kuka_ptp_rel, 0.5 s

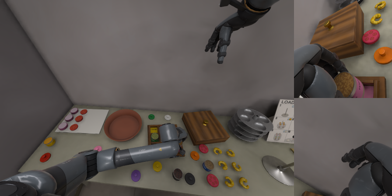R joints 85 70 -40 89 -103 96 -145, 577 -187 578, 0 0 -100, 100 0 0, 96, tips 17 -13 122, 29 106 123, 6 107 125, -18 107 121. L joints 29 15 -65 101 13 -65 33, 449 -133 102, 0 0 -100, -71 71 0, 40, tips 17 -18 123, 26 -75 125, 6 -74 124, -13 -42 57. Torso joints 812. Base. Camera 133 12 724, 73 10 -67, 14 -99 0

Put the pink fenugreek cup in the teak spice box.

R: PTP_REL {A1 0.04, A2 -0.02, A3 -0.01, A4 0.04, A5 -0.01, A6 0.04, A7 0.05}
L: PTP_REL {A1 -1.47, A2 -0.91, A3 -1.36, A4 -5.72, A5 -1.32, A6 5.52, A7 -0.17}
L: GRIP(25.7)
L: SET_middle({middle_x 0.0, middle_y -1.3, middle_z 1.0})
L: SET_ring({ring_x -0.2, ring_y -1.8, ring_z -1.4})
